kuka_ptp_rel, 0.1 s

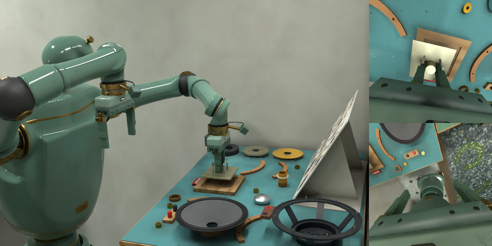R joints 140 27 -89 110 -94 116 -134, 405 -76 264, 0 0 -100, 0 -100 0, 110. L joints 117 54 -105 103 126 -100 85, 532 286 56, -1 0 -100, 12 -99 0, 24. Torso joints 189. Base. Camera 1145 -1004 616, -48 84 -27, 88 48 -7

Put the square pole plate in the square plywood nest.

R: PTP_REL {A1 -0.01, A2 0.05, A3 0.00, A4 0.03, A5 0.00, A6 -0.01, A7 -0.02}
L: PTP_REL {A1 -0.34, A2 -0.89, A3 0.03, A4 -0.43, A5 -0.26, A6 0.36, A7 0.30}
L: GRIP(0.4)
